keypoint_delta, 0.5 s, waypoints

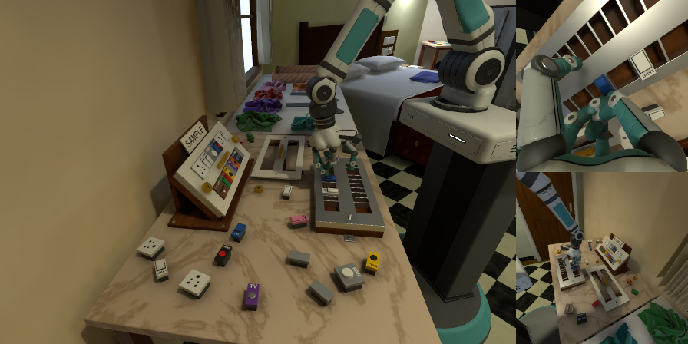R 211 433 733, 20 98 -3, -97 20 17, 46, tips 0 -58 147, -20 7 91, 9 15 147, -9 15 148, 14 4 118. Base. Camera 1294, -2 51 86, 100 5 0

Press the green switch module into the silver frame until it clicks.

R493498511494502508501499499t500498500i500500502m499496499r500497499l503501496 B500500500
